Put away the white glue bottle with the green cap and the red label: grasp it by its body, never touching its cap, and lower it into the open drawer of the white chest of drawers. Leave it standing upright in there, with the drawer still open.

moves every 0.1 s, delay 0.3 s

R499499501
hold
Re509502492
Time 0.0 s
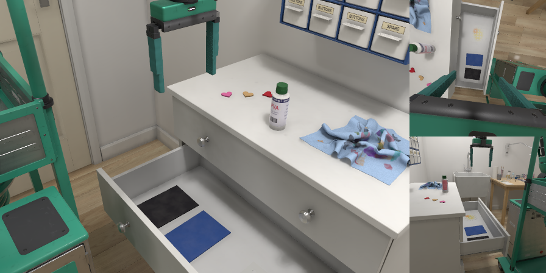C534 R486592445500600500422500438128e398503395

hold
Re512503490
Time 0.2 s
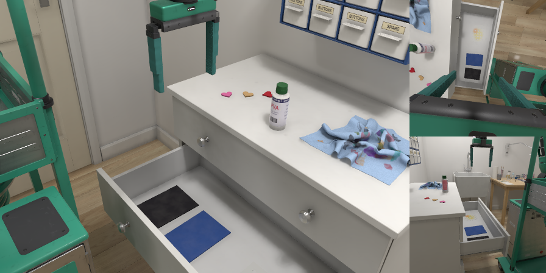C534 R486591445500600500422500438128e398503395

hold
Re513503490
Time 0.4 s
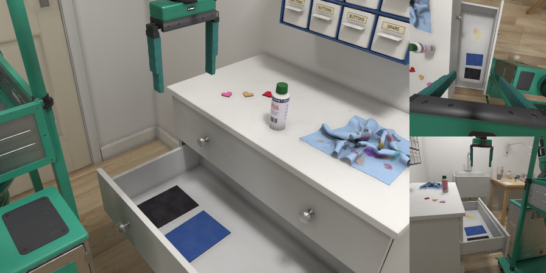C534 R486591445500600500422500437128e399503395

R502500504499499499460
R512502508498495498500
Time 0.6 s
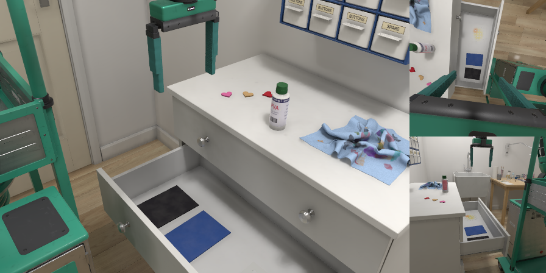C534 R486591445500600500422500437128e400503393

R521504516497490496500
R532507521497486494500
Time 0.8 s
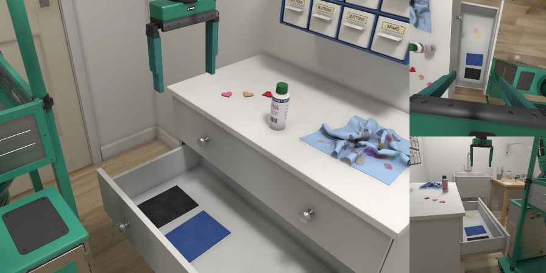C534 R486591445500600500422500437114e401503392

R537508524496484493500
R541509526496483493500
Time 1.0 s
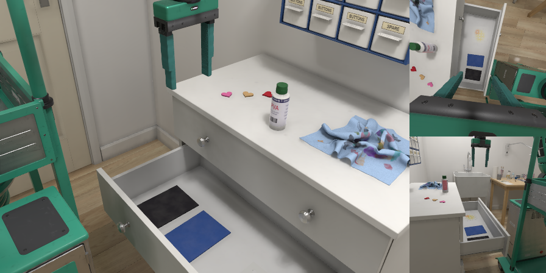C534 R489592447502600499425501434088e403504394

R540508527496482493500
R541508526496482492500
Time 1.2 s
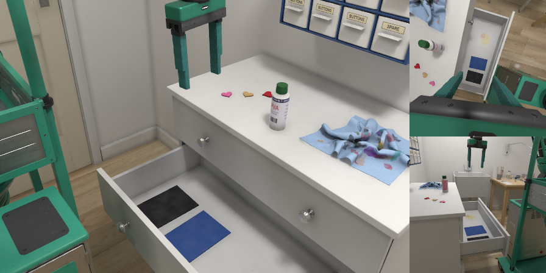C534 R496594451506600498433503426088e406507400

R540507527496483492500
R541507527496483492500
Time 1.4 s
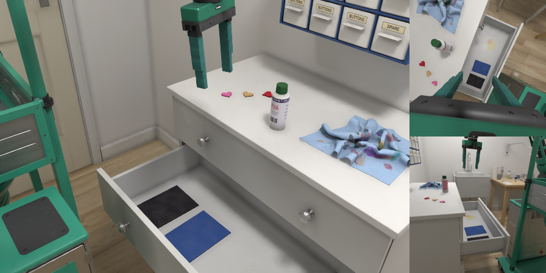C534 R504595457511599496443503418088e411510407

R541508527496482491500
R540508526496482491500
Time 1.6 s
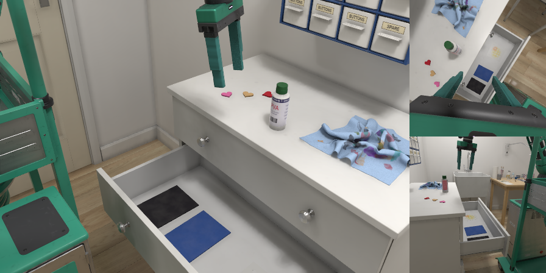C534 R513597462517598495454503411088e415514414

R537507525496484492500
R531505521497487494500
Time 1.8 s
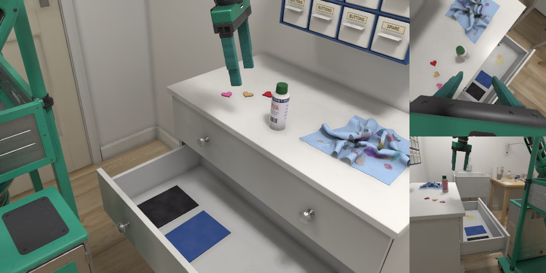C534 R521599468523597494466503406088e418519421

R521503514498491496500
R510503509
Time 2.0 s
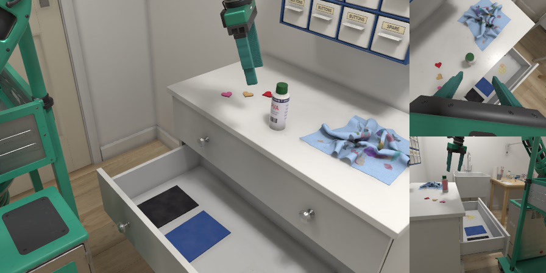C534 R529601473529596495478501402088e421524426

R503500503500499498500
hold
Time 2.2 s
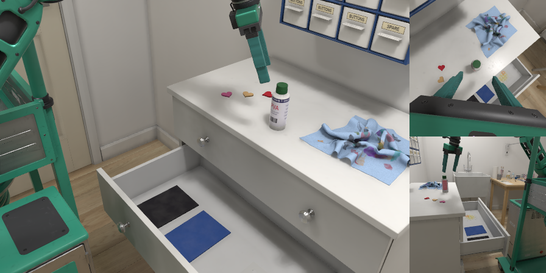C534 R535601477532594496487500401088e424528430

hold
hold
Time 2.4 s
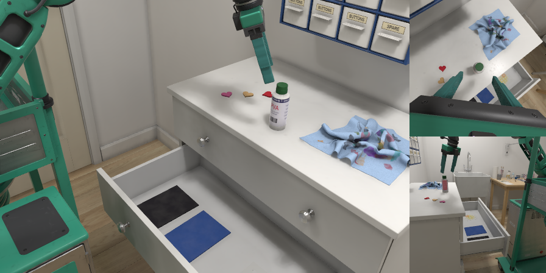C534 R537602478533594496489499401088e426530432

hold
R499499502
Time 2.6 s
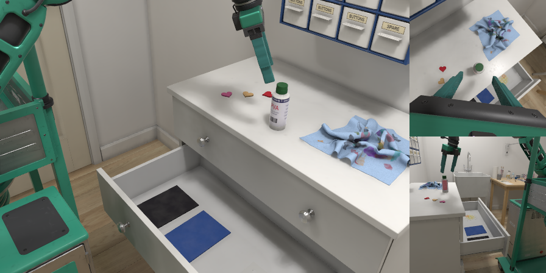C534 R537602478534594496489500401088e425530431

hold
hold
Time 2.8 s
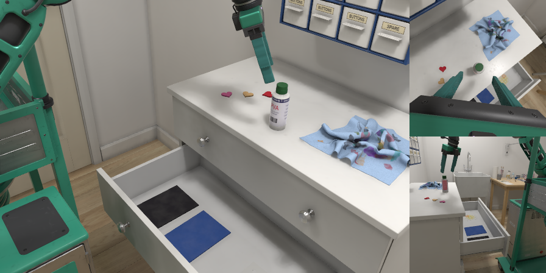C534 R537602478534594496489500401088e425530431

R500499501
hold
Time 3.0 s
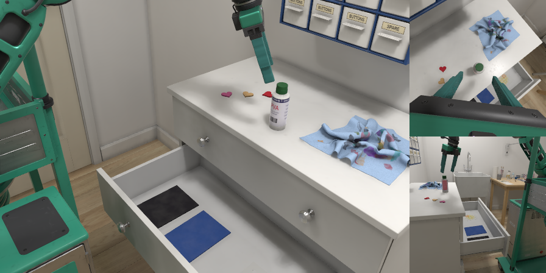C534 R537602478534594496489500401088e425530431

hold
R502506500
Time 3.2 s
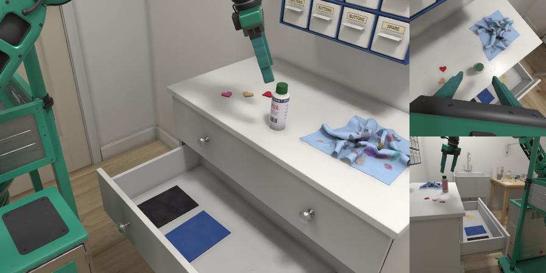C534 R537602478534594496489500401088e425530431

R505515500
R509527499
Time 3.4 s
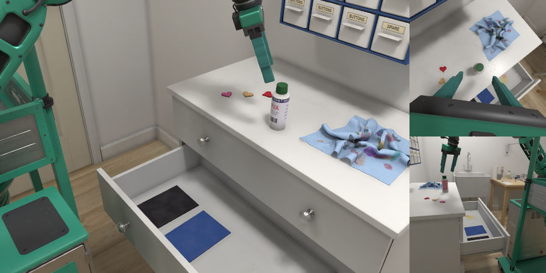C534 R537602478534594496489500401088e425530432

R512536498
R516543497
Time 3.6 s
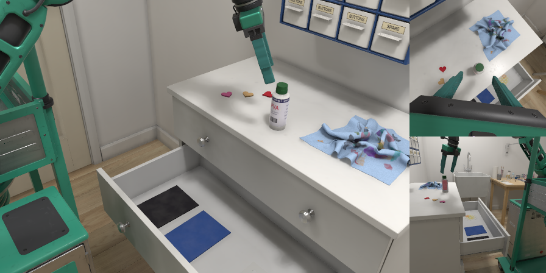C534 R538604478534594496489500401088e426530432

R516544497e529519490
R514539498e527518490
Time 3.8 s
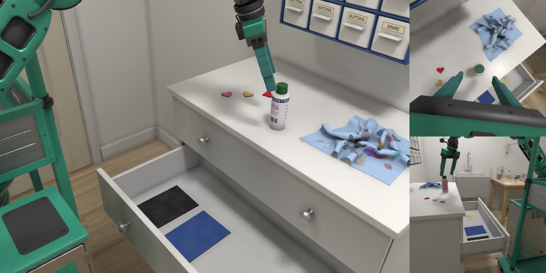C534 R540610478534594496489500401088e428531432

R512534498500500500460e522516491
R509525500500499500460e517513493
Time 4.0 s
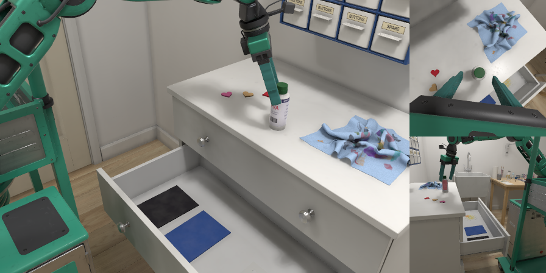C534 R543619477534594496489499401088e431535432

R506518499500500500460e514510493
R504510500e511506493
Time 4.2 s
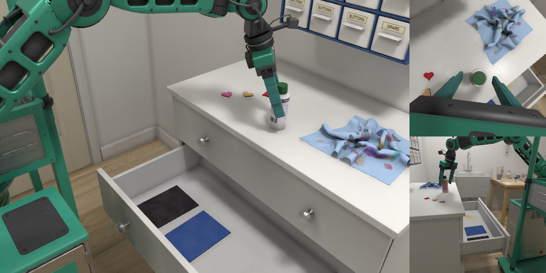C534 R546627476534594496489500401088e436538431

R501505501500500500460
R499500501500500500460
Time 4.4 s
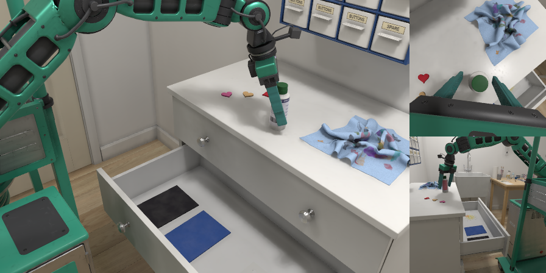C534 R548632476534594496489500401088e438541431

R499499501500500500460
R499499501500500500490
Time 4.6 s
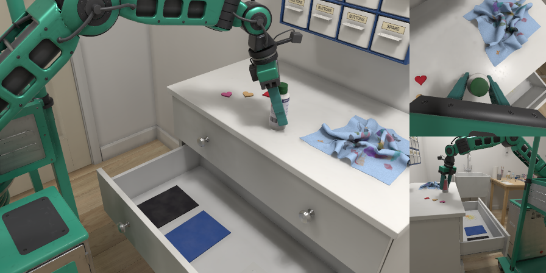C534 R549634476534594496489500401048e439542431

R499499501500500500490
R499499501500500500490
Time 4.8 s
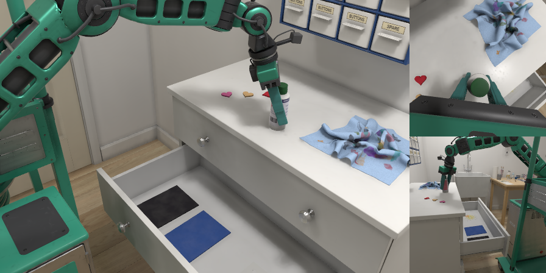C534 R549635476534594496489500401044e440542431

hold
R500499501
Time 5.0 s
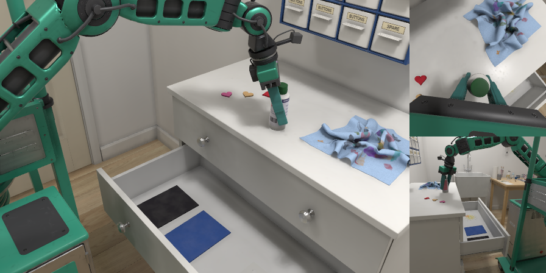C534 R549635476534594496489500401044e440542431

hold
R499492501
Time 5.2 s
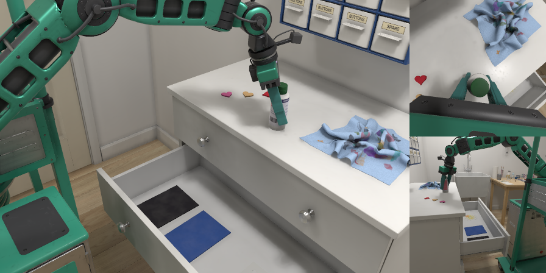C534 R549634476534594496489500401044e440542431

R499481501
R499475501
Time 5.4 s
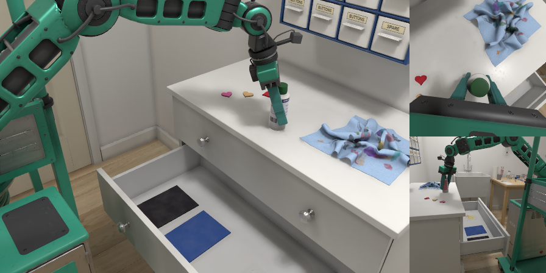C534 R549634476534594496489500401044e440542431

R500476500
R500483500
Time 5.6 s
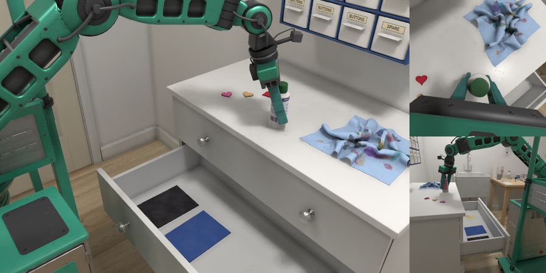C534 R549633476534594496489500401044e439542431

hold
R500498501
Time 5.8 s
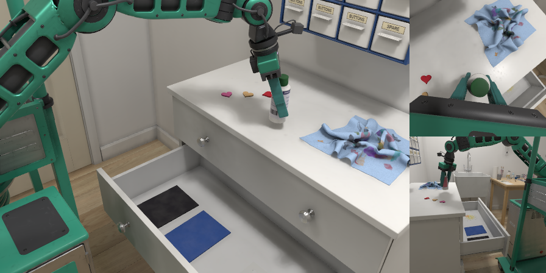C534 R549628476534594496489500401044e438541431

hold
R499499501
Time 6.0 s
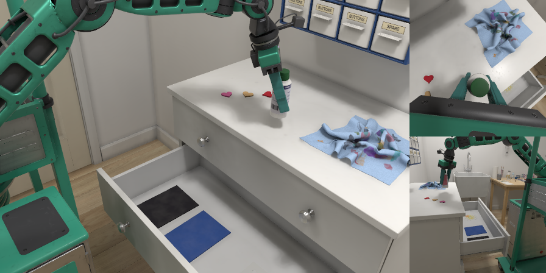C534 R549625476534594496489500401044e438540431

R494499495
R488499487
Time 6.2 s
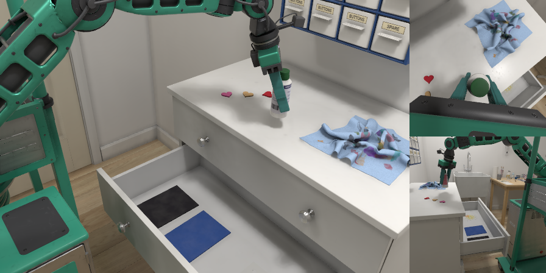C534 R549624476534594496489500401044e438540431

R480498477
R472499467
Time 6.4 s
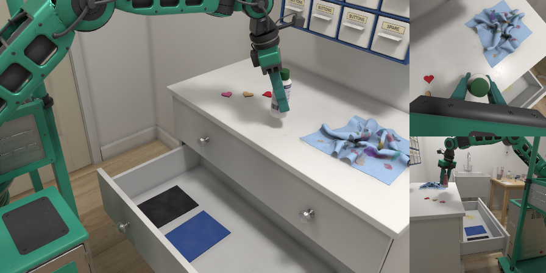C534 R548625476534594496489500401044e438540431

R467498462
R464500459
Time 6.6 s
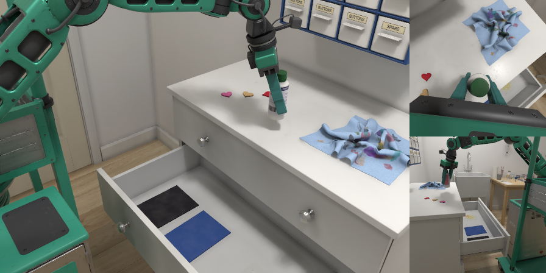C534 R546625472534594496489500401044e436537429

R464504460
R467510462
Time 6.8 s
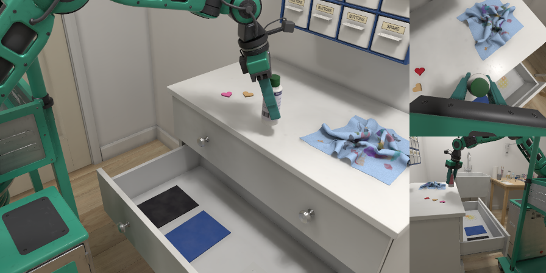C534 R540624464535594496489500401044e432530423

R470520465
R474530470
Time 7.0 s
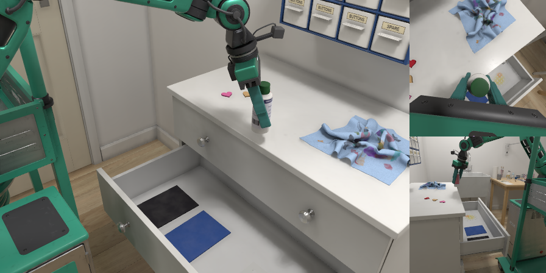C534 R532625455535594497489500401044e427522415

R481541479
R488547486
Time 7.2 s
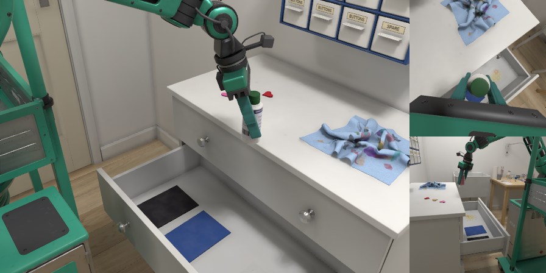C534 R526628447535594496489500401044e422517409

R493551493
R496553497e528520506
